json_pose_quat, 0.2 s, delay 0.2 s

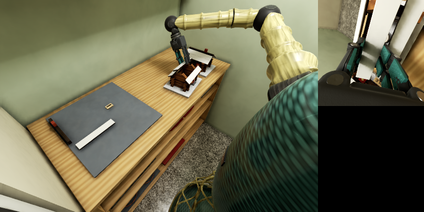R 558 -575 160, -53 9 -85, 85 -4 -53, 35. Base. Camera 285 261 639, 33 -61 -73, -87 -50 3
{"arm": {"position": [0.558, -0.575, 0.160], "rotation": [0.221, -0.703, -0.655, 0.169], "gripper": 0.035}, "base": [0.000, 0.000, 0.000]}

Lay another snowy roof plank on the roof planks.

{"arm": {"position": [0.552, -0.573, 0.153], "gripper": 0.025}}
